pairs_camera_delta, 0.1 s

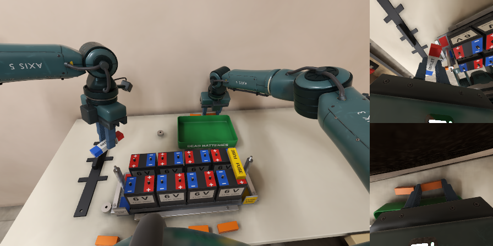R 116 -40 744, -4 57 82, 99 -5 8, 49. L -207 49 442, -15 85 51, 81 40 -43, 21. Base. Head -10 42. Camera 486, 0 -74 -67

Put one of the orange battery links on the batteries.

R: position x=+1 y=+2 z=+1 rotation rx=-0.1 ry=+0.0 rz=+0.0 grip=-9 | L: position x=+39 y=+13 z=-33 rotation rx=-0.4 ry=-15.7 rz=-14.9 grip=-20 | base forward=+0 left=+0 turn_left=+0.0
